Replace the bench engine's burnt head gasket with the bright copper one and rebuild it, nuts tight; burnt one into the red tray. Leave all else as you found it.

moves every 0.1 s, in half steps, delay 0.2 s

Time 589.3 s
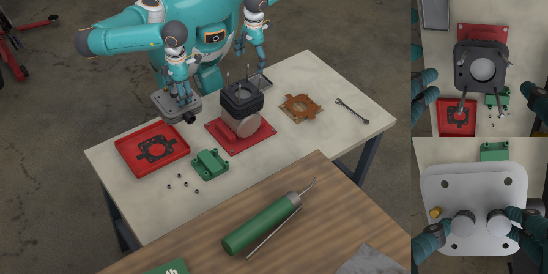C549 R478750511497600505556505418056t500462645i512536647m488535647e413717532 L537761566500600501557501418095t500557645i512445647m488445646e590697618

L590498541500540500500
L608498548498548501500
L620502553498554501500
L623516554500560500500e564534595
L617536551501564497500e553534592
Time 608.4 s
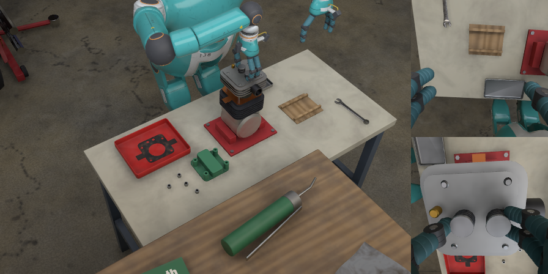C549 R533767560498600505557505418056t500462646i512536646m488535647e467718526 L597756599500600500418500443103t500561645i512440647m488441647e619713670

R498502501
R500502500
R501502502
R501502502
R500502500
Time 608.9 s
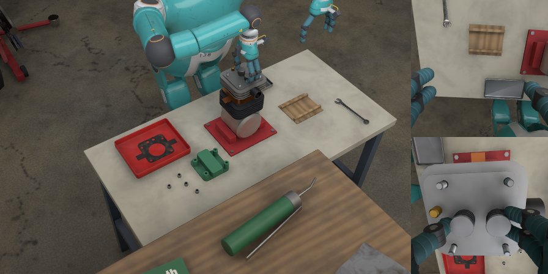C549 R533770560498600505557505418056t500461646i512535646m488534647e466720525 L597756599500600500418500443103t500561645i512440647m488441647e619713670

R500502500
R500502500
R501502502
R499502503
R498504501e497500499
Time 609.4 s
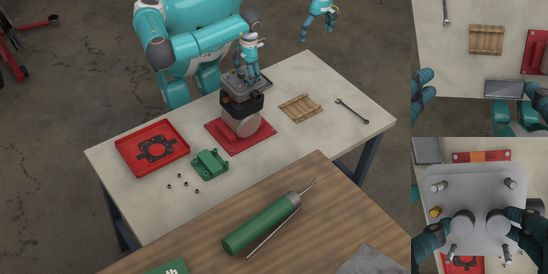C549 R533773560498600505557505418056t500461646i512535646m488534647e467721525 L597756599500600500418500443103t500561645i512440647m488441647e619713670

R500504500e500500500
R500502500
R500502500
R500502500
R501504502
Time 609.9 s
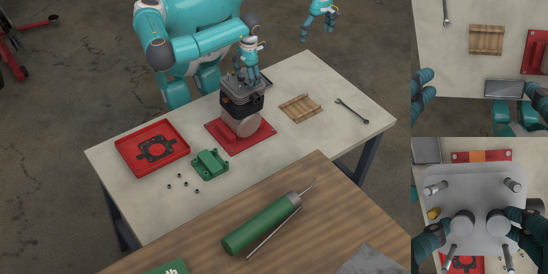C549 R533776560498600505557505418056t500462646i512535646m488534647e467722525 L597756600500600500418500443103t500561645i512440647m488441647e619713669

R499502503
R500492500
hold
hold
hold
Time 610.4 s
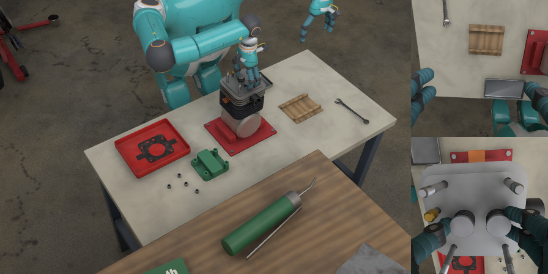C549 R533777560498600505557506418056t500462646i512535646m488534647e467723524 L597756600500600500418500443103t500561645i512440647m488441647e619713670

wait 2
Rt500525494i500480495m500482496
R500500500t500512498i500491498m500492498
Rt500499500i500501500m500501500
R502498499t500498500i500502500m500502500
R502490499t500497500i500503500m500503500
R500482500t500497500i500504500m500504500
R500474500t500496500i500505500m500506500
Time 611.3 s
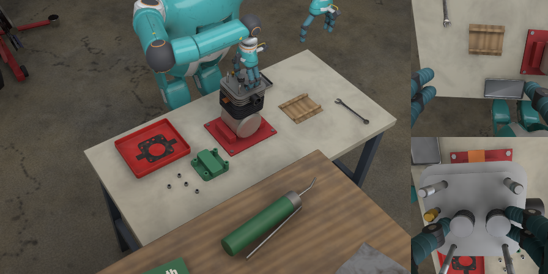C549 R533777560498600505557505418060t500459646i512537646m488536647e467723524 L597756600500600500418500443103t500561645i512440647m488441647e619713670

R498468501498500501500
R498458501t500500499
R500448500m500501500
R500452500
R498466501
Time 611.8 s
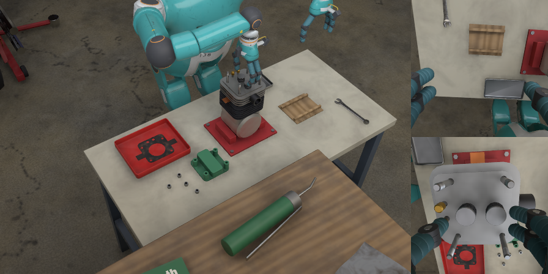C549 R533770560498600505557505418070t500455646i512542646m488542647e467719525 L597756600500600500418500443103t500561645i512440647m488441647e619713669

R498484501
hold
hold
hold
hold
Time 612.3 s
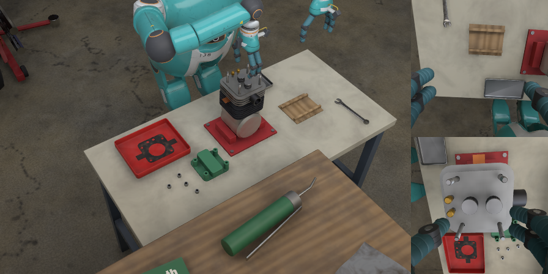C549 R533762560498600505557505418069t500457645i512542646m488542647e467716527 L597756600500600500418500443103t500561645i512440647m488441647e619713669

hold
R501500497
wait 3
R490500487500492500500t500503500i500498500m500498500
R479500468499484498500t500507500i500495500m500495500
R464500445501472497500t500502500i500498500m500498500
R451500427499462498500t500506500i500494500m500495500
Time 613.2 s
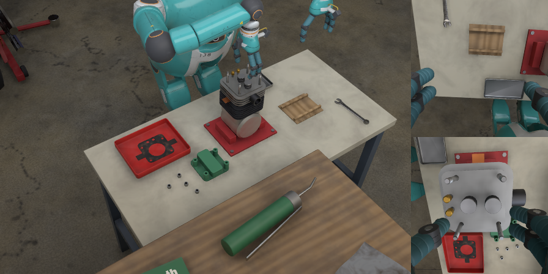C549 R532762558498600504560505420067t500458645i512542646m488542647e464717526 L597756600500600500418500443103t500561645i512440647m488441647e619713670

R439502410499452498500t500498500i500501500m500501500e417514488
R434508402499444498500m500501500e414518491
R434530402499436498500e418528494
R442558411499432498500e426536496
R456590431497434499500
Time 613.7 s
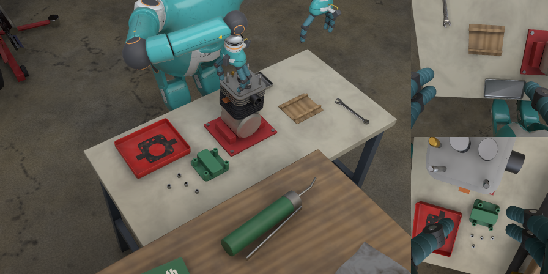C549 R517764536499600503587502451062t500460645i512539646m488539647e443722522 L597756600500600500418500443103t500561645i512440647m488441647e619713670

R470608452497436499500
R478618466497440499500
R481622472496442498500
R482624473498442497500
R484622472499444498500e487544501
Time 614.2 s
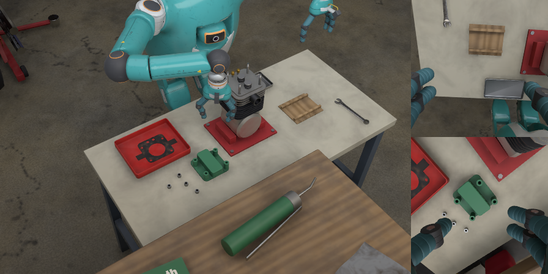C549 R508787521499600502600501502064t500459645i512540646m488540647e434733522 L597756600500600500418500443103t500561645i512440647m488441647e619713670

R487610477497450499500
R491592484497458499500
R495568491497468499500
R497544495498480501500
R499520498500490500500
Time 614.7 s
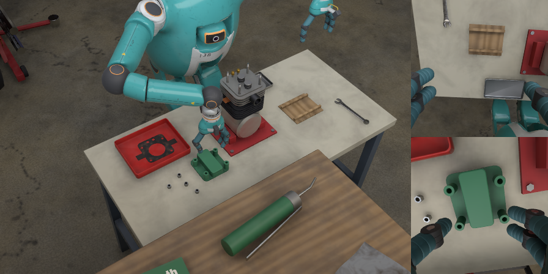C549 R504817515500600500588500548064t500459645i512540646m488540647e431745522 L597756600500600500418500443103t500561645i512440647m488441647e619713669

hold
hold
hold
R500514500t500501500i500499500m500499500
R500530500501500497500
